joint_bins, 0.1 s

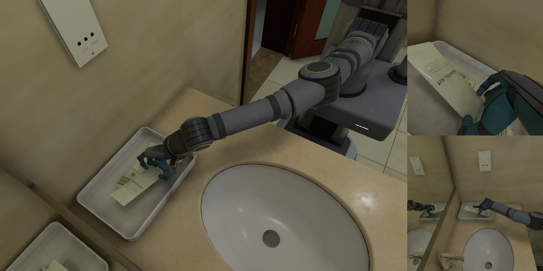R joints 1 81 -71 40 47 48 67, 661 -316 40, 37 0 -93, 0 -100 0, 24, tips 13 14 91, 14 64 92, 5 38 53. Torso joints 411. Camera 840 18 698, -45 -36 -82, -55 83 -6

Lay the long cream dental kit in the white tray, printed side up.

128 130 129 129 128 126 129 29 128 128 128 128 128 128 128 128 128 128
